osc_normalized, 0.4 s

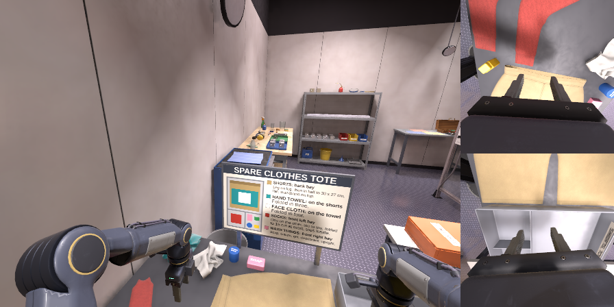R 513 -226 252, 0 0 -100, 99 12 0, 55. L 506 335 204, 0 0 -100, 99 12 0, 55. Base. Head 17 17. Camera 62 29 834, 91 28 -30, 30 -95 0

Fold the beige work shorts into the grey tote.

[0.050, -0.103, -0.046, 0.006, -0.007, -0.129, 0.00, 0.041, -0.054, -0.054, 0.004, -0.007, -0.132, 0.00, 0.000, 0.000, 0.000, 0.000, 0.000]
